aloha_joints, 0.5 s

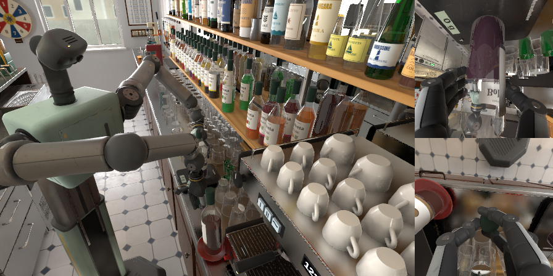R joints 102 -20 -116 80 -60 13 46, 439 190 99, 5 5 -100, -82 58 -1, 27, tips 0 -13 143, 23 -2 145, 0 32 147, -23 1 145. L joints 54 118 -95 118 -17 43 -50, 312 430 158, 41 -70 -59, 87 50 1, 62, tips 0 42 145, 23 -38 147, 0 -38 147, -23 -38 146. Torso joints 906. Camera 776 -425 850, -38 77 -52, 90 44 0
[0.950, 2.056, -1.664, 2.055, -0.304, 0.755, -0.866, 0.49, 0.000, 0.042, 0.145, 0.023, -0.038, 0.147, 0.000, -0.038, 0.147, -0.023, -0.038, 0.146, 1.775, -0.341, -2.016, 1.388, -1.045, 0.218, 0.809, 0.21, 0.000, -0.013, 0.143, 0.023, -0.002, 0.145, 0.000, 0.032, 0.147, -0.023, 0.001, 0.145, 0.906]

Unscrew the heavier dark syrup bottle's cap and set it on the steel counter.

[0.949, 2.061, -1.659, 2.057, -0.306, 0.759, -0.864, 0.38, 0.000, 0.007, 0.136, 0.023, -0.017, 0.142, 0.000, -0.017, 0.142, -0.023, -0.016, 0.142, 1.623, -0.357, -2.051, 1.294, -1.048, 0.122, 0.725, 0.10, 0.000, 0.003, 0.135, 0.023, 0.004, 0.147, 0.000, 0.003, 0.137, -0.023, 0.003, 0.146, 0.906]
